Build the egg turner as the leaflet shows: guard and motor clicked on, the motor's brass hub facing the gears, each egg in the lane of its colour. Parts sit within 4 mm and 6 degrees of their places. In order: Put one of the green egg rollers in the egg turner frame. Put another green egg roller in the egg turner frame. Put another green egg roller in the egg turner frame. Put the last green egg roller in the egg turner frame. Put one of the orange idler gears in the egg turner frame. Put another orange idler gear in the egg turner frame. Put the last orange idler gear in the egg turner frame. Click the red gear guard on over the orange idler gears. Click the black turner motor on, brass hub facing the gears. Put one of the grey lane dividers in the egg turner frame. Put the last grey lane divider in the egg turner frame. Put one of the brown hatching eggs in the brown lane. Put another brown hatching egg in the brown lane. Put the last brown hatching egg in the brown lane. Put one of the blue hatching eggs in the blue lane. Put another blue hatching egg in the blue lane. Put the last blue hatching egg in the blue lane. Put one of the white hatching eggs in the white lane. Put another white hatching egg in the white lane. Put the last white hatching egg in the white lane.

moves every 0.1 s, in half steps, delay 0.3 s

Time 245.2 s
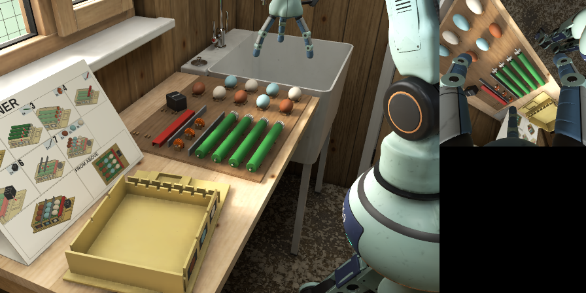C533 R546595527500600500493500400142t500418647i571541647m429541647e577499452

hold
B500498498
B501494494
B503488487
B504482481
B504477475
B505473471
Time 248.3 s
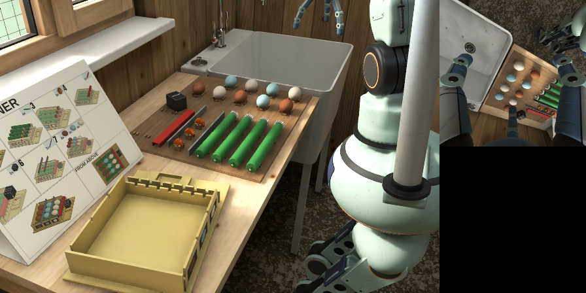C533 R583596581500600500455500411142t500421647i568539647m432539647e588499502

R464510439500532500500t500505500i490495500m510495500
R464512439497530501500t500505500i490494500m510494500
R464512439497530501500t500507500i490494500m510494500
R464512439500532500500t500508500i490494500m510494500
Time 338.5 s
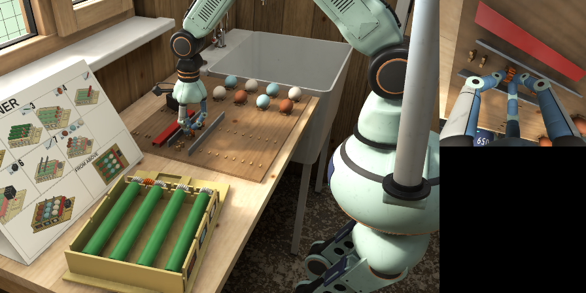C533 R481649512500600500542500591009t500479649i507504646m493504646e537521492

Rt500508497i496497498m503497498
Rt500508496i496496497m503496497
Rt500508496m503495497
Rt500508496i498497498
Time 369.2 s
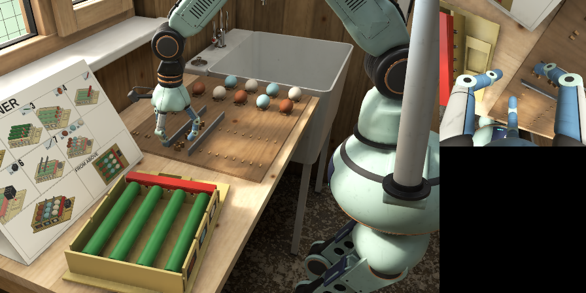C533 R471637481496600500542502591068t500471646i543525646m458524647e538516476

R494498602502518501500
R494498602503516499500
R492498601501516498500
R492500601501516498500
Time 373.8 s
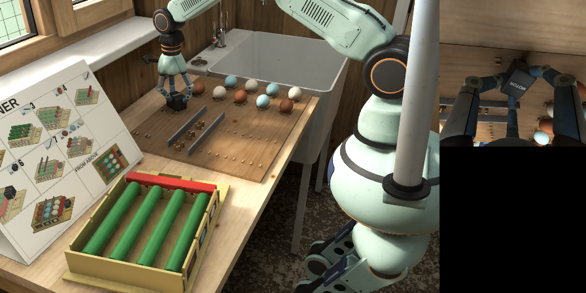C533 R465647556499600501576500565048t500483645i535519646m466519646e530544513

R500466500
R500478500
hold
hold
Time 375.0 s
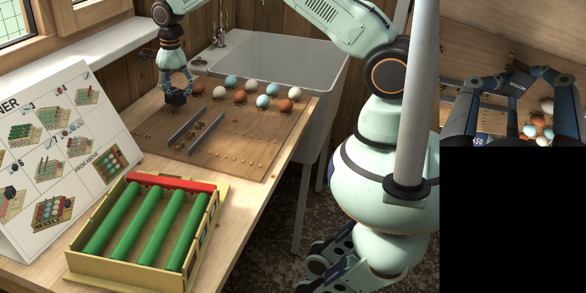C533 R465640550500600501557499582048t500483645i535520646m466519646e531537509

R502496465498462499500
R501498466498464499500
R501498466501464498500
R501498466501462498500
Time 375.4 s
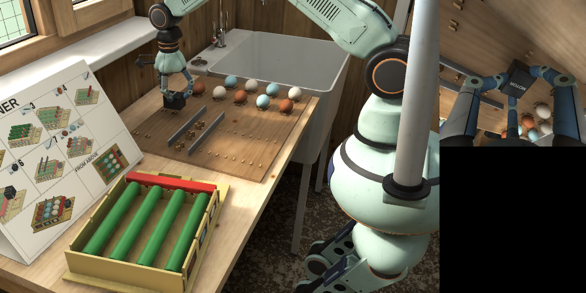C533 R466640542501600501531499595048t500484645i535520646m466519646e531534505

R502498465498462499500
R502498465498462499500
R503498467501462498500
R502496465501462498500
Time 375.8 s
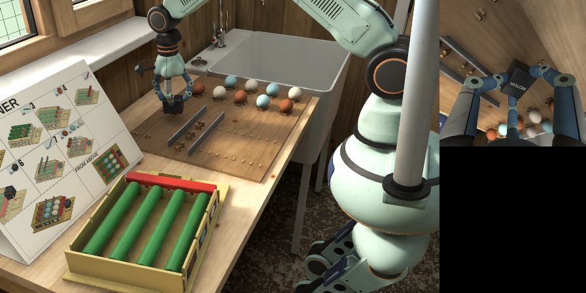C533 R466639535502600501503499600048t500484645i535520646m466519646e532531502

R502498465501462498500
R501498466500462500500
R502498465498462499500t500523487i459481479m541481478
R502496465499464497500
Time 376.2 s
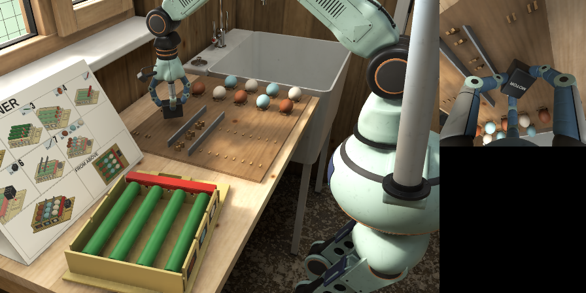C533 R467639527503600502474499597048t500484645i535520646m466519646e532529498

R502498465501462498500
R502498465500462500500
R502498465500462500500
R502498465501462498500
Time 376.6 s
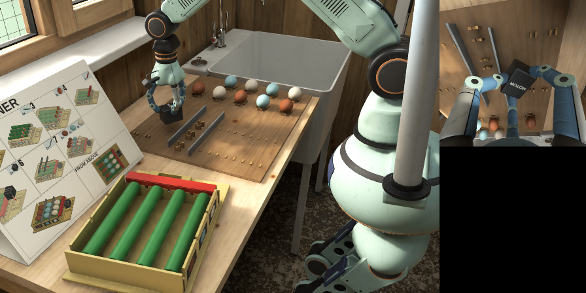C533 R467639519503600503445499584048t500484645i535520646m466519646e533526493

R501498466499462497500
R502498465499462497500t500522488i458481478
R501496466498462499500
R502496465498462499500
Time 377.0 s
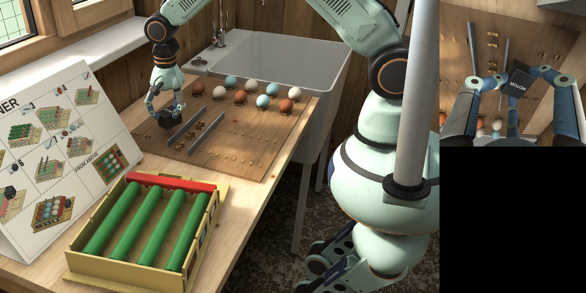C533 R467638512503600504426500567048t500484645i535520646m466519646e533524490

R502498465498462499500
R502498465498462499500
R501498466499462497500
R501498466497462497500
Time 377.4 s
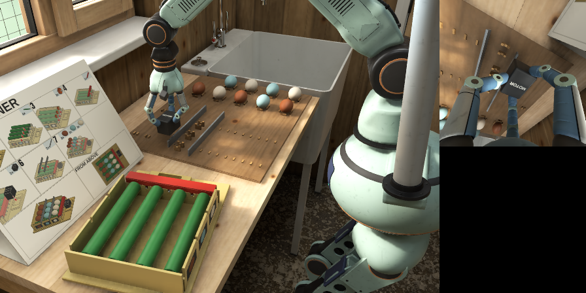C533 R468638504503600503410501543048t500483645i535520646m466519646e534523487

R501498466496464499500
R502498465498462499500
R502496465498462499500
R502496465497462497500
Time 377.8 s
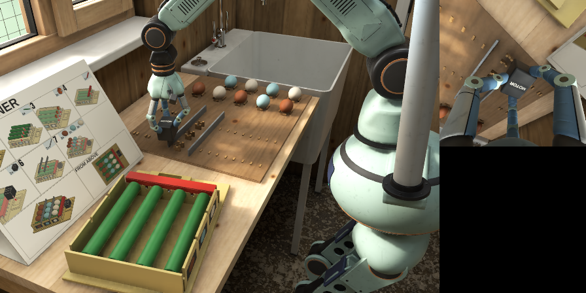C533 R468638497504600502401503516048t500484645i535520646m466519646e534522484

R501498466497464497500
R501498466498464499500
R502498465498462499500
R502498465496462499500
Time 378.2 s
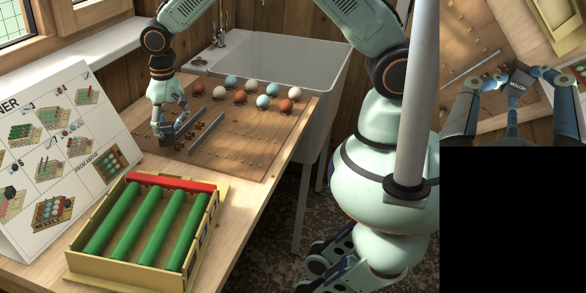C533 R468637489504600502401505487048t500484645i535520646m466519646e534521480

R502498465497462497500t500521488i457481477m542481477
R501498466499462497500
R502498465498462499500
R502498465496464499500
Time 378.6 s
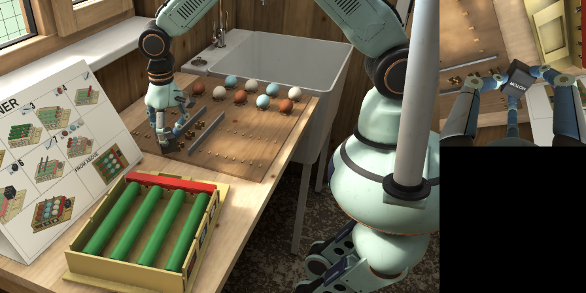C533 R469637482505600501409505460048t500483645i535520646m466519646e534520477

R501496466496464499500
R501498466498462499500
R502498465498462499500
R502498465499462497500
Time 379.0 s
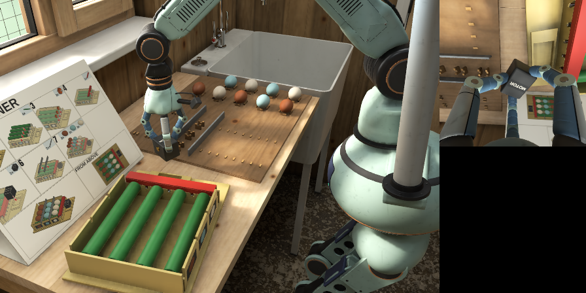C533 R469637474506600501424505436048t500483645i535520646m466519646e534520474

R501498466497462497500t500520489i457482477
R500500464496462499500
R501504466498466499500
R502506469498468499500
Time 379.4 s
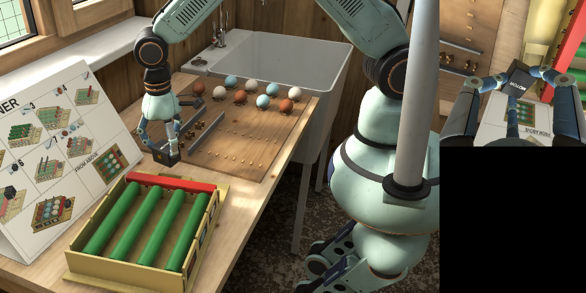C533 R470636466507600502446505416048t500483645i535520646m466519646e534520470

R502512475498472499500
R500518481498480499500
R499514491498490499500
hold
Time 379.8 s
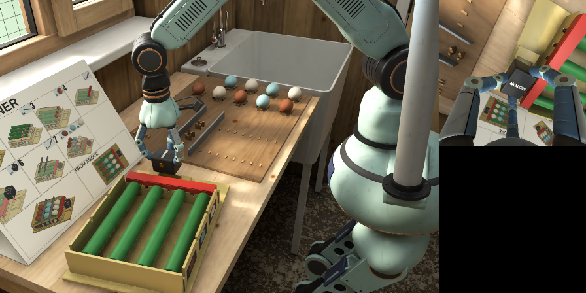C533 R470637459507600502469504405048t500483645i535520646m466519646e533521467

hold
R502498501500500500500
hold
R500500500t500519490i457481476m543482476
hold
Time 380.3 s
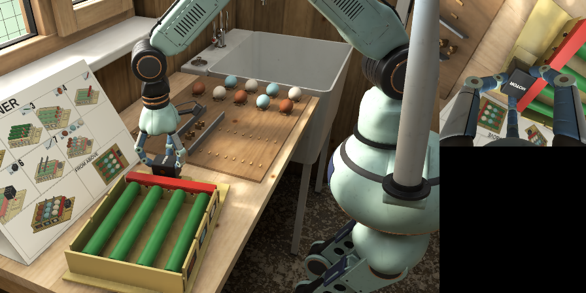C533 R470640458508600502475503403048t500483645i535520646m466519646e532522466

R500504500503498499500
R501506498504496499500
R501508498
R500508500
R500510500
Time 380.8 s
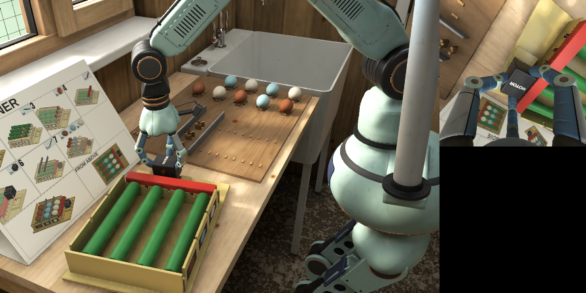C533 R470640458508600503477505403048t500483645i535520646m466519646e532522465

R500510500
R497506497501500498500
R493502495
R495502496
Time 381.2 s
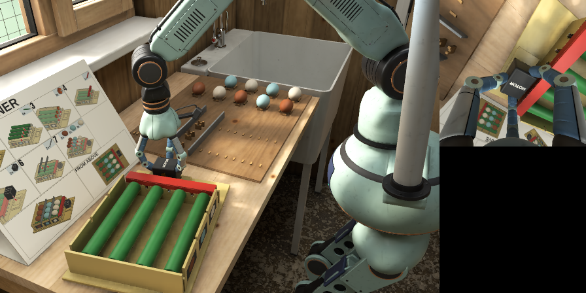C533 R470643458508600504477505403048t500483645i535520646m466519646e531523465

R496502499499500502500
R500504500495500507500
R503504503492500510500
R507506505490500511500
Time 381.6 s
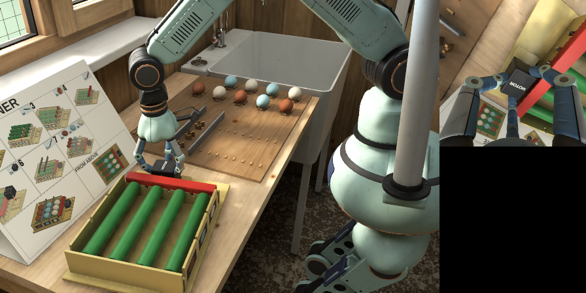C533 R469644457509600504477506403048t500483645i535520646m466519646e530525464

R507508505492500512500
R505504504
R503500503497498503500t500518491m544483476
hold
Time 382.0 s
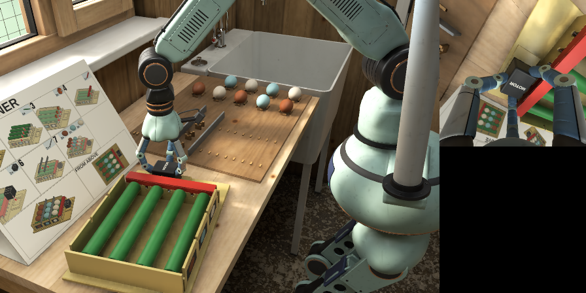C533 R470645457502600499477499403048t500483645i535520646m466519646e531523466

R500500500500500500500
hold
hold
R500506500
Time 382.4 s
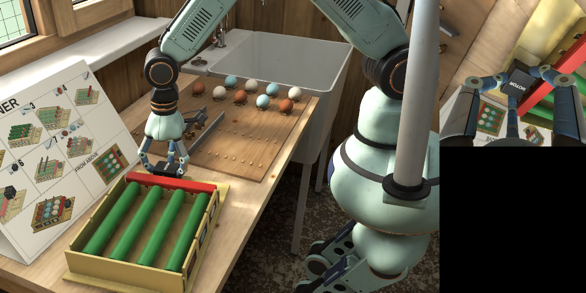C533 R470645458499600497478497403048t500483645i535520646m466519646e532521467

R500514500
R500516500
R500520500i458483478
R500528500m543484477
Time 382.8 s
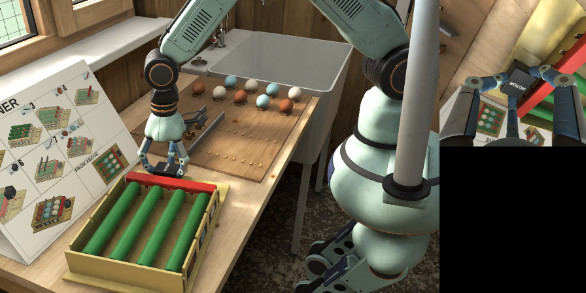C533 R470646458499600497478497403048t500483645i535520646m466519646e532522467

R500532500t500526483i462478481m538479480
R502530501
hold
R501530498
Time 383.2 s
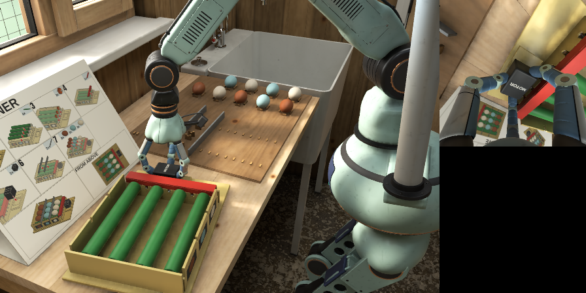C533 R470647458499600497478497403048t500484644i535520645m466519645e531523467

hold
R501528498
R501520498
R501510498
R501502498
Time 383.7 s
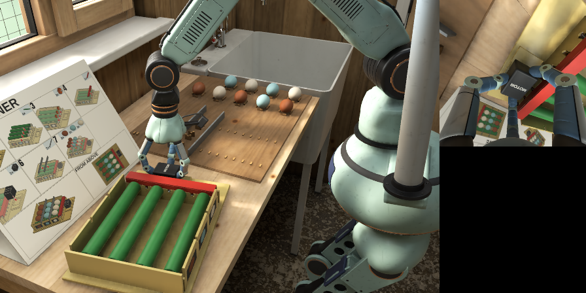C533 R470647458498600496478496403047t500485643i535519645m466519645e531523467

R501494498
hold
hold
Rt500503500i480489494m520489494
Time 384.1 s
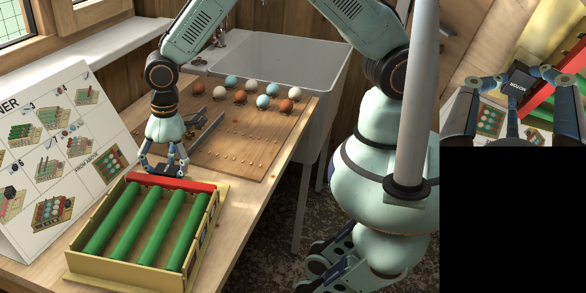C533 R470647458499600497478496403047t500484644i535519645m466519645e532522467

Rt500489506i515509500m485509500
R502496501t500486506i516509500m484509500
Rt500486505i516510499m485510499
Rt500500499i504504499m495504499
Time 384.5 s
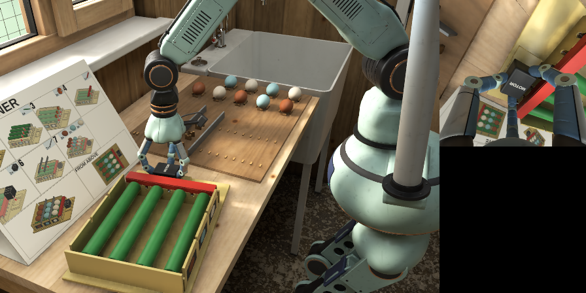C533 R470646458499600497478497403049t500482646i536519645m465518646e532522467

R500502500t500508497i496499501m504499501
Rt500509496i493497501m506497501
Rt500505498i494497501m505497501
hold
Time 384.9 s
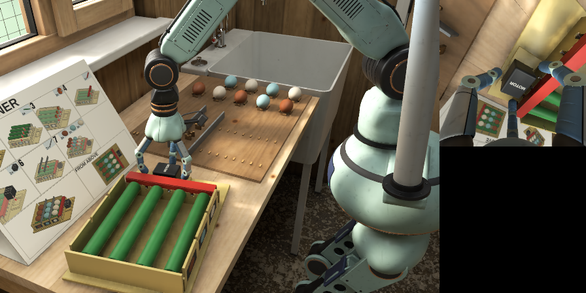C533 R470646458499600497478497403078t500471650i549528645m451527645e532522467

Rm502499500
Rt500501500
Rm501500500
R500496500t500503499i495497500m505497500
R499476502i489494500m511494500
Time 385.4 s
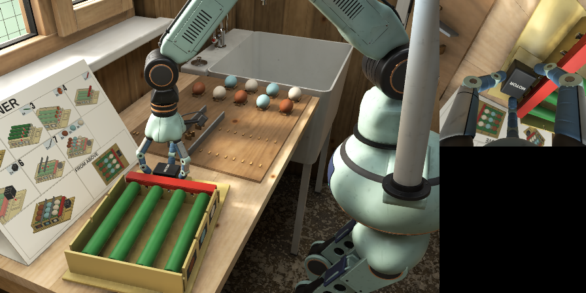C533 R470646458499600497478497403064t500479647i543525646m457524646e532522467

R502456505500504500500t500502500
R509460518500516500500i490494500m510494500
R514476533500530500500i490494500m510494500
R515488541501538498500i490494500m510494500
R517496542501538498500i490494500m511494500
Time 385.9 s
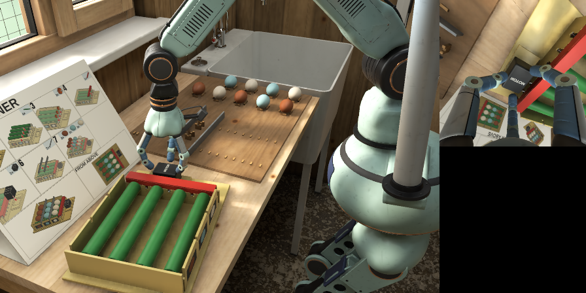C533 R470641458499600497477497403049t500481646i534520646m466520647e535519467

R517500542501538498500i490494500m510494500
R517500542501538498500t500505498i496498498m504498498
R517500542501538498500t500514493i486492492m515492491
R517500542500538500500t500503499i496498499m505497498
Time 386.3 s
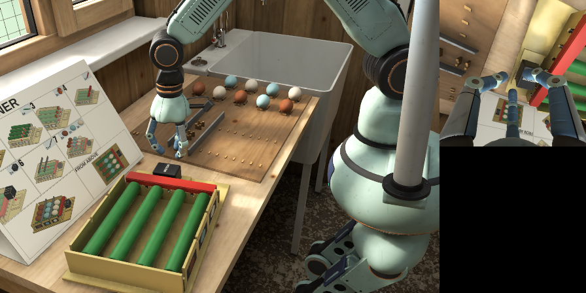C533 R473638466499600498453497412031t500482647i523513646m477513647e538516471

R517502542500538500500t500506497i488493495m513493495
R517502542501538498500t500511494i482490490m517490490
R517502542501538498500t500492503i505503504m494504504
R517500542501538498500m490506506
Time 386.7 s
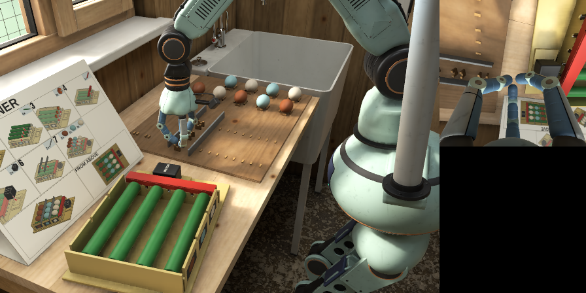C533 R477638475499600498430498429007t500491643i512507642m490506642e540514475

R517500542503538499500t500491504
R517500542503538499500
R517500542500538500500
R515500541500536500500
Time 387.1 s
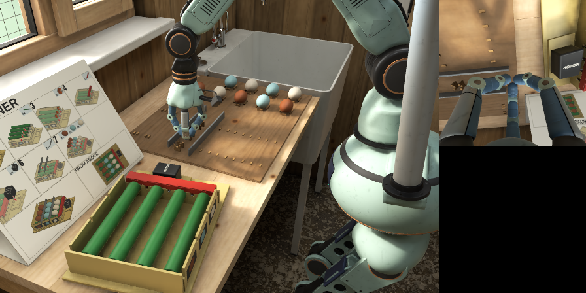C533 R481638484499600498413498451011t500485645i512507645m489507644e542513479

R517502542501536498500
R517502542501538498500
R517502542501538498500
R515502541501538498500
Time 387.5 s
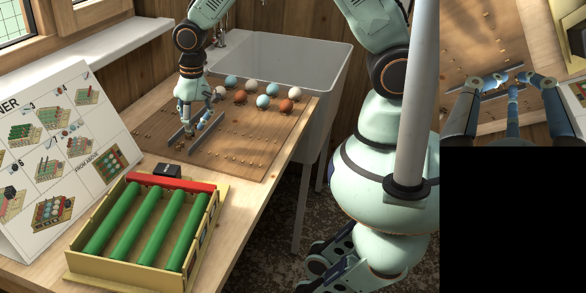C533 R484638494499600499402499478020t500482647i515509647m485509646e544512483

R517504542502538501500
R517506542502536501500
R514512539501534498500
R513520534501532498500
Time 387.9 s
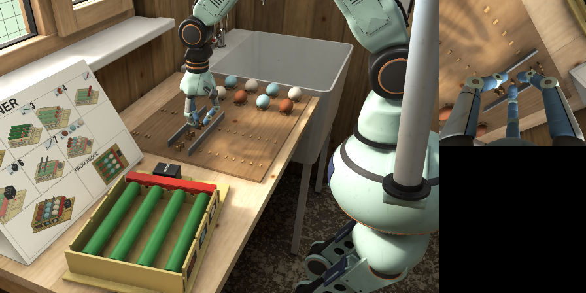C533 R488638503500600499400500507020t500482647i516509647m485509646e545512487

R511528527500526500500
R507532517500516500500
R503524510500508500500
R501510504
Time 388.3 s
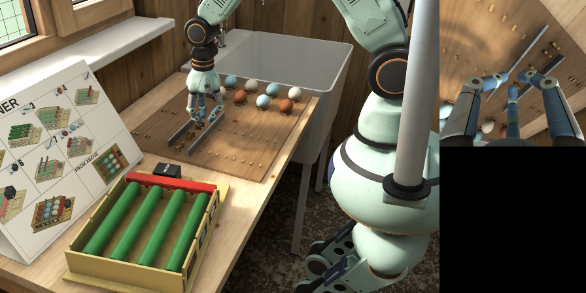C533 R491641511500600500405500532020t500482647i516509647m485509646e545513491

hold
R500500500502500501500
hold
hold
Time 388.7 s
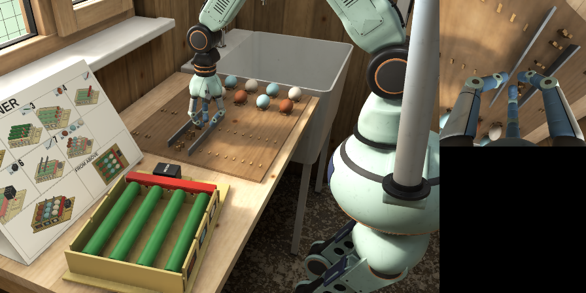C533 R492646514500600499408500540020t500482647i516509647m485509646e543516493

R500516500
R500530500
R500530500
R500522500
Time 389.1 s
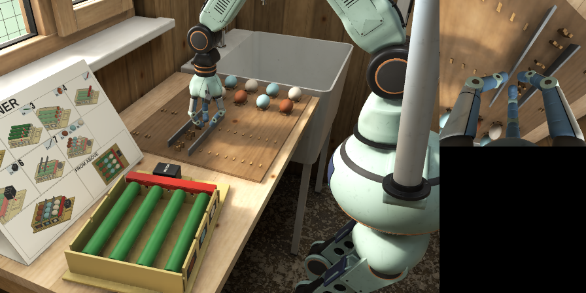C533 R492646514500600500408500540020t500482647i516509647m485509646e543516493

R503512499
hold
R500500500
hold
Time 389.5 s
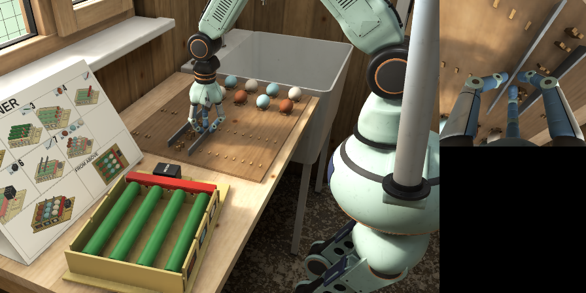C533 R492652514500600500408500540020t500482647i516509647m485509646e540519494

Rt500505500i496498500m504497500
hold
Rt500505500i495497500m504497500
Rt500504500i496497500m504498500
Rt500504499i496497498m505498498
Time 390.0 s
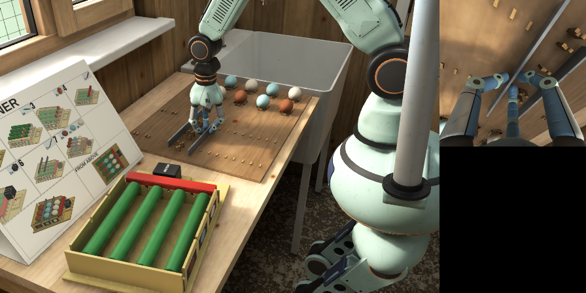C533 R493652514500600500408500540016t500485647i514508647m486508647e540519494

Rt500507496i492495495m509495495
Rt500510494i489493492m511493492
Ri491494494m508493494
Rt500510495m506493496
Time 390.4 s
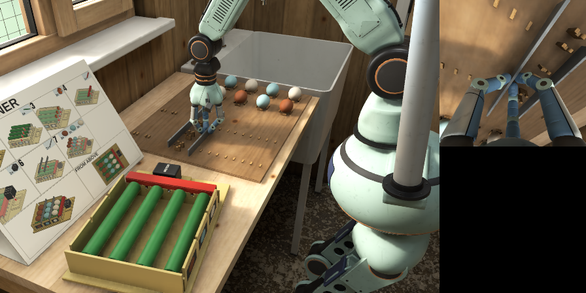C533 R493652514500600500408500540007t500488647i510506646m491506646e540519494

Ri493494496
Ri493493496
hold
hold
